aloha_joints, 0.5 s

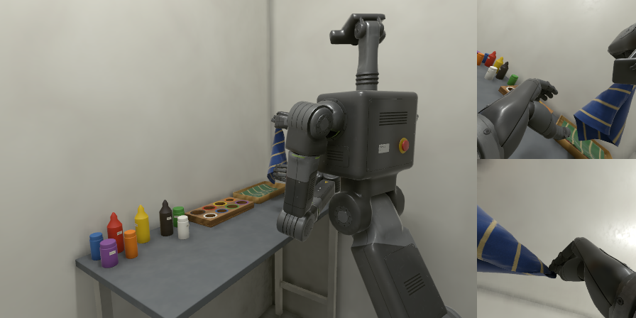R joints 48 25 -49 129 -12 -72 -31, 515 -86 391, 91 -40 -4, 41 91 12, 0, tips 10 49 122, 22 45 124, 0 53 128, -13 47 122, -28 49 110. L joints 11 1 -70 106 -84 -93 140, 384 -20 191, 96 -21 -17, -26 -90 -34, 78, tips 15 0 124, 21 -93 125, 4 -93 125, -13 -94 122, -28 -94 107. Torso joints 392. Base. Camera -572 827 448, 84 -53 -16, -54 -84 -3
[0.185, 0.023, -1.215, 1.846, -1.469, -1.631, 2.439, 0.81, 0.015, 0.000, 0.124, 0.021, -0.093, 0.125, 0.004, -0.093, 0.125, -0.013, -0.094, 0.122, -0.028, -0.094, 0.107, 0.831, 0.429, -0.855, 2.248, -0.209, -1.262, -0.536, 0.00, 0.010, 0.049, 0.122, 0.022, 0.045, 0.124, 0.000, 0.053, 0.128, -0.013, 0.047, 0.122, -0.028, 0.049, 0.110, 0.392, 0.000, 0.000, 0.000]

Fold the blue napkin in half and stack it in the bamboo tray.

[0.185, 0.023, -1.215, 1.846, -1.469, -1.630, 2.439, 0.81, 0.015, -0.001, 0.124, 0.021, -0.094, 0.125, 0.004, -0.092, 0.125, -0.013, -0.094, 0.121, -0.028, -0.095, 0.107, 0.809, 0.363, -0.914, 2.172, -0.473, -1.308, -0.518, 0.00, 0.020, 0.076, 0.106, 0.018, 0.030, 0.116, 0.005, 0.039, 0.120, -0.013, 0.047, 0.122, -0.028, 0.050, 0.110, 0.392, 0.000, 0.000, 0.000]
